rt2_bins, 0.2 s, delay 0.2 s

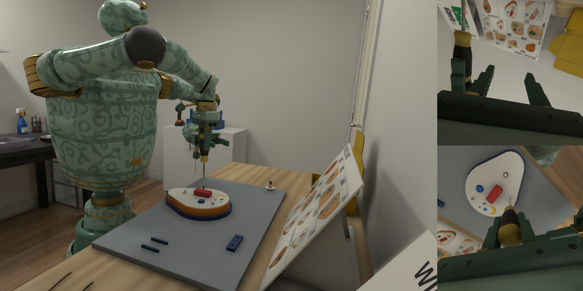R 394 67 975, 0 -1 -100, -81 59 -1, 29. L 406 171 968, 87 -49 -5, 49 87 0, 56. Base. Camera 795 -705 1150, -40 90 -19, 91 42 4

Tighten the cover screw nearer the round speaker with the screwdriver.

0 129 129 128 128 127 40 211 128 128 128 128 128 128 124 128 128 128
